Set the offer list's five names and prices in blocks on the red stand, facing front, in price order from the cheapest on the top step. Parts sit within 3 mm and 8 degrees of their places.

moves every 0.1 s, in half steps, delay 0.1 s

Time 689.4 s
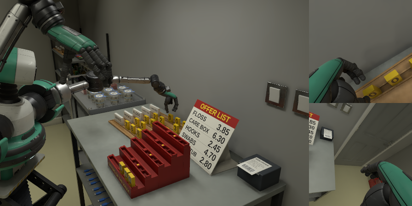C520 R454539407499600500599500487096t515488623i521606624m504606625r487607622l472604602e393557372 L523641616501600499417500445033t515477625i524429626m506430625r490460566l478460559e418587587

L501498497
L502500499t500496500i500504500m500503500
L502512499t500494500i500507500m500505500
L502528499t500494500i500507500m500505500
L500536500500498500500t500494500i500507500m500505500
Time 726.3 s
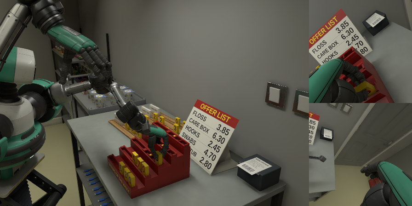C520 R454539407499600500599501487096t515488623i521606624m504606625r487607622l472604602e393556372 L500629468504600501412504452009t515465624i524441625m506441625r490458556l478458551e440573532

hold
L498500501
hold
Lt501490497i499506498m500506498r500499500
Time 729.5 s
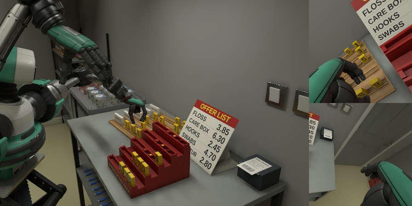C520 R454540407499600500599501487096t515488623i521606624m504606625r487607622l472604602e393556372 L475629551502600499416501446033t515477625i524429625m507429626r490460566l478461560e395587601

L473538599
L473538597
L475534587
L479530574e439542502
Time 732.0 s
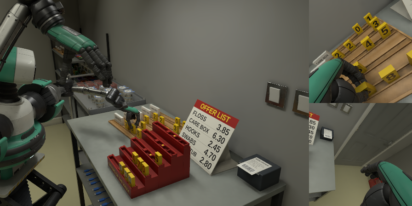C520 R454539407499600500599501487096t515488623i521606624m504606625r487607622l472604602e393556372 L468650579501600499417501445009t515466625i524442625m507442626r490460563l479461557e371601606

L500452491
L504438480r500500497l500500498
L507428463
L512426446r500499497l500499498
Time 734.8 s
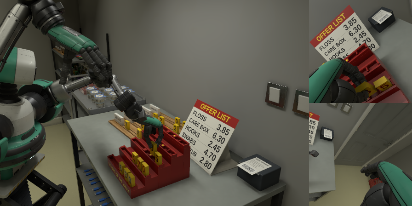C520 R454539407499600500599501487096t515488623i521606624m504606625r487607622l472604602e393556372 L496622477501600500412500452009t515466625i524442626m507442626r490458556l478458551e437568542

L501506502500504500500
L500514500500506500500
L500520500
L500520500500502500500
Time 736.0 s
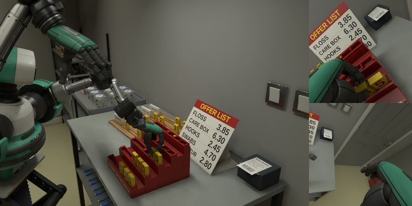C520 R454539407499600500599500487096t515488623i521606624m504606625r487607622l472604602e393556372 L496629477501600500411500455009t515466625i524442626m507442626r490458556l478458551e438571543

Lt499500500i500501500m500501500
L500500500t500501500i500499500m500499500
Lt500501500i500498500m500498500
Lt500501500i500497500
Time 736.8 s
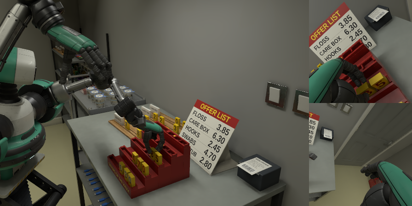C520 R454540407499600500599501487096t515488623i521606624m504606625r487607622l472604602e393556372 L496626477501600500411500455026t515474624i524433625m507433625r490458559l478459553e438570543

L502458510r500501505
L508464527m499499500r500500504l500500503e491482518
L517470550r500499503l500500502e488484535
L526474574r500500502l500500502e485494553
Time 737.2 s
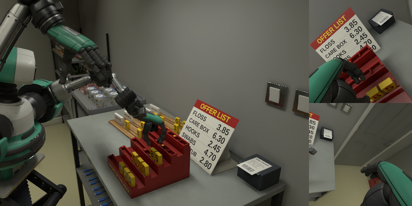C520 R454539407500600500599500487096t515488623i521606624m504606625r487607622l472604602e392556372 L498618482501600500411500455033t515477624i524430626m506430625r490459564l478460558e436567547

L533478593500498500500r500500502e481500564
L537480602500496500500e479500563
L538480604500496500500
L536488605500496500500
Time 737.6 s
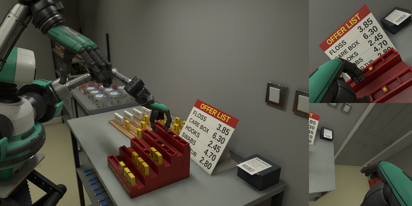C520 R454539407499600500599501487096t515488623i521606624m504606625r487607622l472604602e393556372 L505614502501600499412500453033t515477624i524430626m506430625r490460566l479460559e432567560

L537494606500494500500
L537504606502494499500e478512548
L535512607502496499500e480512542
L533520604500496500500e478520543
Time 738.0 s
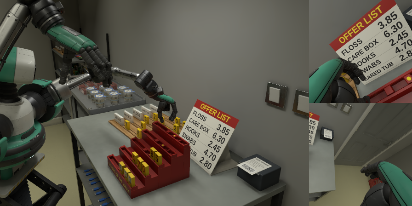C520 R454539407500600500599500487096t515488623i521606624m504606625r487607622l472604602e392556372 L513614525501600500413501450033t515477624i524430626m506430625r490460566l479460559e428570570

L531532603500494500500e484524536
L530538601e483524534
L527542600499496498500e484524532
L524546599499494498500
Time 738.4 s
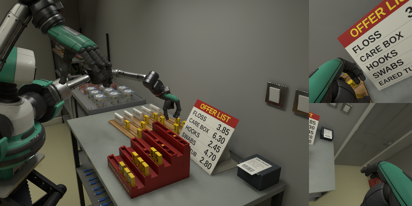C520 R454539407500600500599500487096t515488623i521606624m504606625r487607622l472604602e393556372 L520622546501600499415500448033t515477624i524430626m506430625r490460566l479460559e424575578

L524552597
L525550596502496499500
L524550595
L522546585e501522506
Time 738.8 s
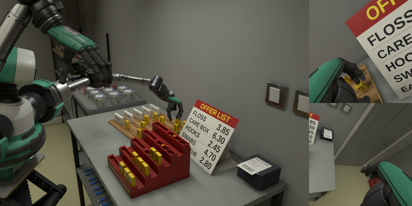C520 R454539407499600500599500487096t515488623i521606624m504606625r487607622l472604602e393556372 L525633566501600499416500445033t515477624i524430626m506430625r490460566l479460559e423582581

L518540571499498498500e497512504
L512532550e503514501
L506524528e504514500
L501514513e503508501
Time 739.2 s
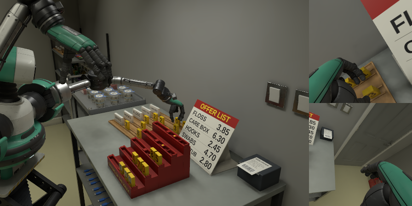C520 R454540407499600500599500487096t515488623i521606624m504606625r487607622l472604602e392556372 L528640578501600499417500444033t515477624i524430626m506430625r490460566l479460559e423585582

hold
L500498500
hold
L500502500t500498500i500503500m500503500
L499514498t500496500i500506500m500505500
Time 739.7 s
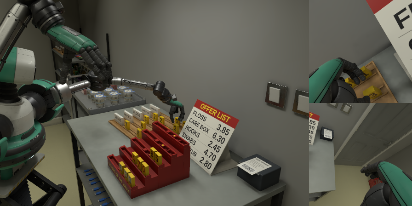C520 R454539407500600500599500487096t515488623i521606624m504606625r487607622l472604602e393556372 L528641578502600499417501444032t515477624i524430626m506430625r490460566l479460559e423585582

L500526500t500496500m500505500
L500534500t500496500i500506500m500505500
L500536500t500496500i500506500m500505500
L500526500i500506500m500505500
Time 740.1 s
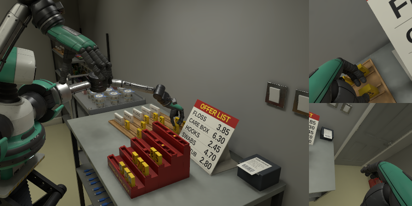C520 R454539407499600500599501487096t515488623i521606624m504606625r487607622l472604602e393556372 L528647578501600499417501444019t515472624i524438626m506437625r490460566l479460559e424587581

L498514501t500496500i500506500m500505500
L500504500t500496500i500506500m500505500
Lt500496500i500506500m500505500
Lt500501500i500501499m500505500
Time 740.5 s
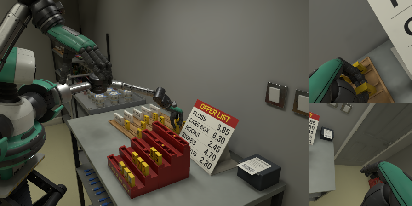C520 R454539407499600500599500487096t515488623i521606624m504606625r487607622l472604602e393556372 L528649578502600499417501444012t515469625i524444626m506442626r490460566l479460559e424588581

Lt500495498i499504498m500502498
Lt501488496i498506497m500503497r500500497l500500498
Lt502483495i498507498m500504497
L500496500r500500497l501500497
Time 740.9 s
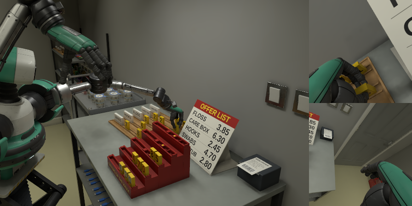C520 R454540407499600500599501487096t515488623i521606624m504606625r487607622l472604602e393556372 L528650578501600499417501444010t515468624i524444626m506443625r490459564l478460558e424588581

L498484501i499508497m500506498r500500497
L498470496t501487496r500500497l501499498
L494456483i498509497m499506497r500500497l500500498
L488448466e495476503
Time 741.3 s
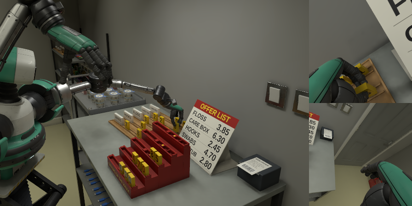C520 R454539407499600500599501487096t515488623i521606624m504606625r487607622l472604602e393556372 L528644577502600499417501444009t515468624i524444626m507443625r490460560l479460555e423586582

L481438445i498508497r500499497l500500498e492466502
L475432428
L471428419501502502500t502486496l500499498
L469432415r499499498l500499498
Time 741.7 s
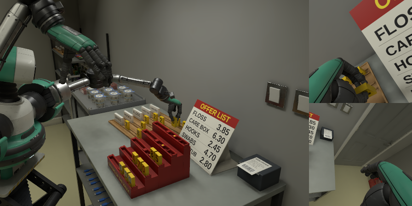C520 R454539407499600500599501487096t515488623i521606624m504606625r487607622l472604602e392556372 L523631563502600499417501445009t515468624i524444626m506443625r490459558l479460553e422580582

L468430413500502500500
L467432412500504500500
L465432412e506466480
L464436409499504503500e511460471
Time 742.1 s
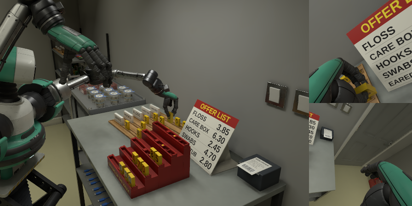C520 R454539407499600500599501487096t515488623i521606624m504606625r487607622l472604602e393556372 L516617545502600500416502446009t515468624i524445626m506443625r490458556l478459551e423574579

L463442407
L459452404498504501500
L455470400500504500500
L452486399500504500500e516480464
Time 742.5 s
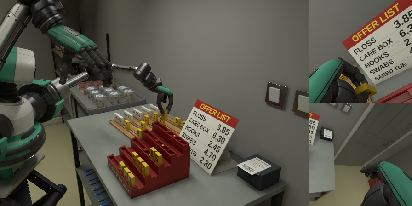C520 R454539407499600500599501487096t515488623i521606624m504606625r487607622l472604602e393556372 L507607525502600499414501448009t515468624i524445626m506443625r490458556l478459551e425568573

L452506399501504502500e517482461
L451522399499504503500e518484458
L453532400498504501500
L456542406
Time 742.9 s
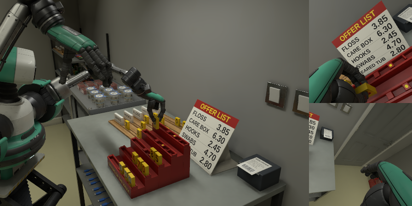C520 R454539407499600500599501487096t515488623i521606624m504606625r487607622l472604602e393556372 L497610504501600499413501451009t515468624i524445626m506443625r490458556l478459551e429565564

L462546419500502500500
L470546430
L481538454
L490528474
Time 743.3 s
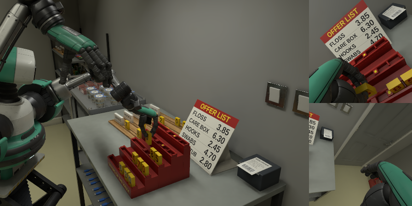C520 R454540407499600500599501487096t515488623i521606624m504606625r487607622l472604602e393556372 L490620489501600500413501452009t515468624i524445626m506443625r490458556l478459551e434567555

L495516489
hold
hold
hold
L501502502497494499500
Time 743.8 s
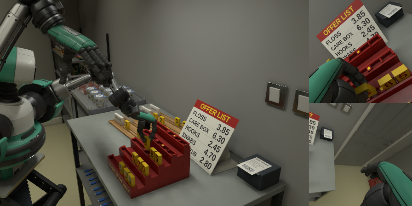C520 R454539407499600500599500487096t515488623i521606624m504606625r487607622l472604602e393556372 L490622488501600500413501452009t515468624i524445626m506443625r490458556l478459551e434568554

L503506501496490497500t503486496r500499499l500499499e500496496
L503510501496492497500
L500510500
L498514501
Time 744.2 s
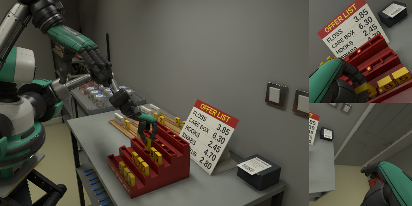C520 R454539407499600500599501487096t515488623i521606624m504606625r487607622l472604602e392556372 L490624488503600497415501447010t515468624i524444626m506443625r490457555l478458551e435568554

L500518500
L500520500
L500518500
L500514500
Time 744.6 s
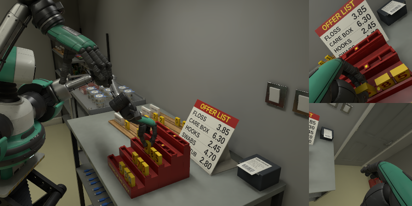C520 R454540407499600500599501487096t515488623i521606624m504606625r487607622l472604602e392556372 L490628488502600497415501447010t515468624i524444626m506443625r490457555l478458551e435569554

L500510500
hold
hold
hold
L498502501t501493498i499504499m500503499
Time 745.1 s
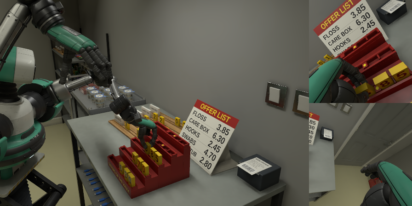C520 R454539407499600500599500487096t515488623i521606624m504606625r487607622l472604602e392556372 L490629488502600497415501447010t515468624i524444626m506443625r490457555l478458551e435570554

Lt501500500i500501500m500501500
Lt500501500i500499500m500499500
L500500500t500501500i500498500m500498500
Lt500502500i500498500m500497500
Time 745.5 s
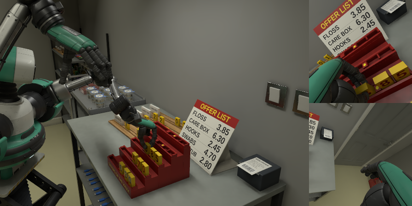C520 R454539407499600500599500487096t515488623i521606624m504606625r487607622l472604602e392556372 L490629488503600497415501447013t515470624i524443626m506442625r490457555l478458551e436570554

L500496500t500502500i500497500m500497500
L500484500t500508500i500488499m500491500r500502503l501502503
L500470500i499488499m500490500r500502506l500501503
L501460502t500504500r500501504l501502506
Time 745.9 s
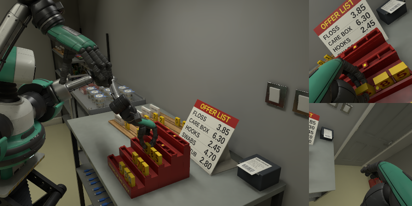C520 R454540407499600500599501487096t515488623i521606624m504606625r487607622l472604602e392556372 L490627488502600497415501447025t515475624i524435625m506435625r490459557l478459552e435569554

L502456510r500500506l500501503
L509462529e486482518
L519470551r500500505l500500502
L529474575502498499500r500500502
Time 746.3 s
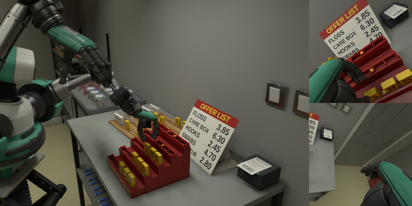C520 R454540407499600500599501487096t515488623i521606624m504606625r487607622l472604602e393557372 L492619492503600498415501447033t515477624i523430625m506430625r490459564l478460556e433567558

L535474594r500500502
L538478604l501500502
L539482606503500496500e471508556
L540488605505498496500e470506549
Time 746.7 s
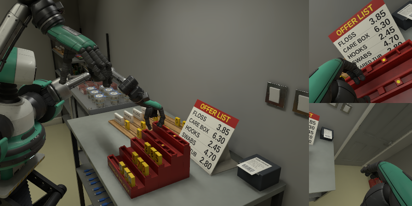C520 R454539407500600500599500487096t515488623i521606624m504606625r487607622l472604602e393556372 L499614511503600498415502447033t515477624i523429625m506430625r490459566l479460559e427568570

L539496603e472508544
L540506605503498496500
L539512606
L538522604503500496500
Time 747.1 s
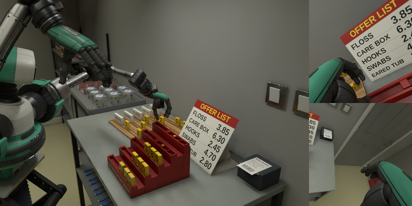C520 R454539407500600500599500487096t515488623i521606624m504606625r487607622l472604602e393556372 L508614533506600500416505446033t515477624i523429625m506430625r490459566l479460559e422572579

L538526604505500496500
L535530603505498496500e483522526
L534534601503498496500e485516520
L533538599503498496500
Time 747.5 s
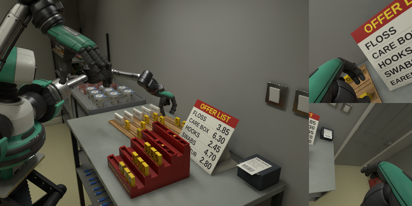C520 R454539407499600500599501487096t515488623i521606624m504606625r487607622l472604602e393556372 L516620555508600503417508445033t515477624i523429625m506430625r490459566l479460559e418576585

L532542600503498496500
L532542597503500496500
L533542599503500496500
L532540597503498496500e508518498
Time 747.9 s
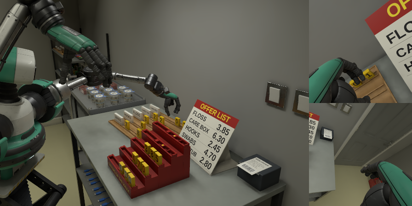C520 R454539407500600500599500487096t515488623i521606624m504606625r487607622l472604602e393556372 L523629576509599504417510445033t515477624i523429625m506430625r490459566l479460559e417582587

L532540596503498496500e510512493
L532536587
L526532574
L519526551
